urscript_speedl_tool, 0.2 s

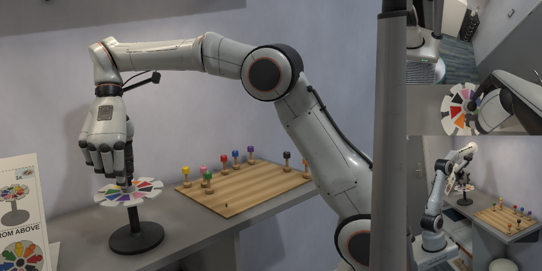R -219 288 775, 0 97 25, -4 25 -97, 24, tips 21 35 177, 21 98 178, 9 62 105, -14 57 94, -30 55 85. Base. Camera 469, -2 26 97, 100 10 0

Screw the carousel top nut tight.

speedl(in_tool([0.000, -0.002, 0.001, 0.02, -0.08, -0.31]), a=5)
rq_move(211)
set_thumb([0.000, 0.000, 0.000])
set_index([0.000, 0.000, 0.000])
set_middle([0.000, 0.000, 0.000])
set_ring([0.000, 0.000, 0.000])
set_little([0.000, 0.000, 0.000])
set_base([0.000, 0.000, 0.00])
